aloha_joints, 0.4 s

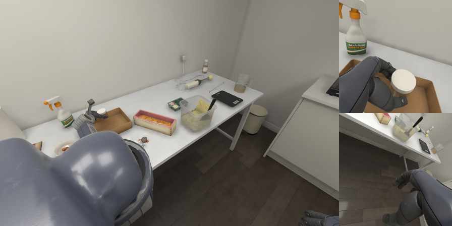R joints 52 61 -73 112 72 -78 -11, 428 -99 197, 2 -1 -100, 47 88 0, 69, tips 15 5 125, 24 88 126, 6 89 125, -10 41 66, -21 40 59. L joints 90 49 1 40 33 -36 25, 187 898 104, 71 32 -62, 42 -91 1, 43, tips 16 -13 125, 21 -72 126, 4 -69 127, -10 -43 56, -22 -42 51. Torso joints 653. Camera 86 70 677, 49 62 -61, 79 -62 0
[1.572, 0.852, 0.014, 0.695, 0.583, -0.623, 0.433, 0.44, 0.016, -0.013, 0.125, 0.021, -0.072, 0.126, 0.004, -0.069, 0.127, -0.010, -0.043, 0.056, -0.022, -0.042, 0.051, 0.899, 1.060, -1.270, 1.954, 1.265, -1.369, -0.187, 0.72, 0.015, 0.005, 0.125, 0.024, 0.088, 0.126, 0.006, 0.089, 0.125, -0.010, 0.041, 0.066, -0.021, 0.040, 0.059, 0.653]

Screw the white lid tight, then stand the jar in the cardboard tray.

[1.567, 0.896, 0.019, 0.618, 0.572, -0.576, 0.433, 0.29, 0.019, -0.059, 0.110, 0.021, -0.046, 0.118, 0.006, -0.047, 0.117, -0.010, -0.043, 0.056, -0.021, -0.042, 0.050, 0.900, 1.060, -1.270, 1.954, 1.265, -1.370, -0.187, 0.72, 0.015, 0.005, 0.125, 0.024, 0.088, 0.125, 0.006, 0.089, 0.126, -0.010, 0.041, 0.066, -0.021, 0.040, 0.059, 0.653]
